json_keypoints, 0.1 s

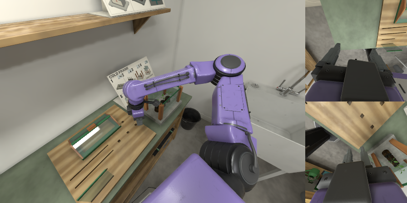R 419 -190 204, 1 -1 -100, 91 -41 1, 27. L 400 440 381, 0 0 -100, 0 -100 0, 94. Base. Head -37 46. Camera 115 -48 686, 56 -42 -72, -60 -80 0
{"right": {"points": [418.4, -188.6, 324.2, 397.9, -180.1, 203.9, 440.8, -199.4, 204.4]}, "left": {"points": [400.4, 440.2, 500.6, 400.4, 383.3, 380.5, 400.4, 497.3, 380.6]}, "base": [0.0, 0.0, 0.000], "head": [-0.644, 0.800]}

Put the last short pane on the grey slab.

{"right": {"points": [391.0, -115.5, 318.1, 368.3, -110.1, 198.0, 413.9, -121.6, 198.1]}, "left": {"points": [400.4, 440.5, 500.3, 400.4, 383.4, 380.4, 400.4, 497.4, 380.3]}}
